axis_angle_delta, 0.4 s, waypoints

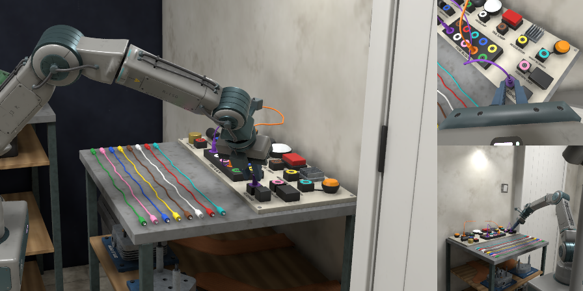R 687 -85 63, 34 48 -81, 82 -57 0, 18. Base. Camera 314 -1588 606, 18 94 -29, 98 -19 2

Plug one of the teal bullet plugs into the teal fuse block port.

position: -4.1 -1.9 7.7; rotation: -0.58 0.36 -0.73 0.7
base: 0.0 0.0 0.0
